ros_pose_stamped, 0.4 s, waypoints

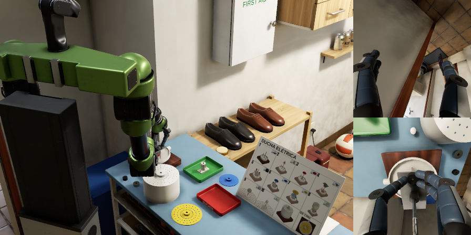R 595 -89 1002, -2 0 -100, -89 45 1, 15, tips 0 -17 145, 12 15 146, -12 16 146. L 532 686 1112, 33 34 -88, -94 6 -33, 126, tips 0 75 145, 12 -74 147, -12 -74 147. Base. Camera -994 -765 2129, 82 30 -49, 34 -94 -2
right_pose: {position: {x: 0.5949, y: -0.0889, z: 1.0015}, orientation: {x: 0.524, y: -0.852, z: -0.004, w: 0.008}}
right_gripper: {position: 0.0149}
right_thumb: {thumb_x: 0.0000, thumb_y: -0.0168, thumb_z: 0.1446}
right_index: {index_x: 0.0115, index_y: 0.0147, index_z: 0.1457}
right_middle: {middle_x: -0.0115, middle_y: 0.0157, middle_z: 0.1461}
left_pose: {position: {x: 0.5319, y: 0.6859, z: 1.1119}, orientation: {x: -0.685, y: 0.686, z: 0.004, w: 0.247}}
left_gripper: {position: 0.1261}
left_thumb: {thumb_x: 0.0000, thumb_y: 0.0752, thumb_z: 0.1454}
left_index: {index_x: 0.0115, index_y: -0.0741, index_z: 0.1465}
left_middle: {middle_x: -0.0115, middle_y: -0.0741, middle_z: 0.1465}
base: {forward: 0.0000, left: 0.0000, turn_left: 0.000}

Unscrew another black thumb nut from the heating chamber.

right_pose: {position: {x: 0.5937, y: -0.0882, z: 1.0020}, orientation: {x: 0.595, y: -0.803, z: -0.001, w: 0.000}}
right_gripper: {position: 0.0185}
right_thumb: {thumb_x: 0.0000, thumb_y: -0.0191, thumb_z: 0.1448}
right_index: {index_x: 0.0115, index_y: 0.0179, index_z: 0.1460}
right_middle: {middle_x: -0.0115, middle_y: 0.0190, middle_z: 0.1464}
left_pose: {position: {x: 0.5322, y: 0.6863, z: 1.1115}, orientation: {x: -0.685, y: 0.686, z: 0.004, w: 0.248}}
base: {forward: -0.0002, left: 0.0007, turn_left: 0.000}
